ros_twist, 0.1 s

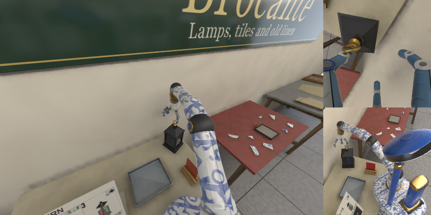R 682 185 284, 15 5 -99, 79 59 15, 114, tips 0 -69 145, 54 31 147, -55 31 147. Base. Camera 27 164 826, 80 13 -58, 16 -99 0

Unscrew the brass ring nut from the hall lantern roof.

twist: {linear: {x: -0.020, y: 0.068, z: 0.000}, angular: {x: 0.00, y: 0.00, z: 0.00}}
gripper: {position: 0.118}
thumb: {thumb_x: 0.000, thumb_y: 0.000, thumb_z: 0.000}
index: {index_x: 0.000, index_y: 0.000, index_z: 0.000}
middle: {middle_x: 0.000, middle_y: 0.000, middle_z: 0.000}
cmd_vel: {linear: {x: -0.001, y: -0.003}, angular: {z: -0.01}}
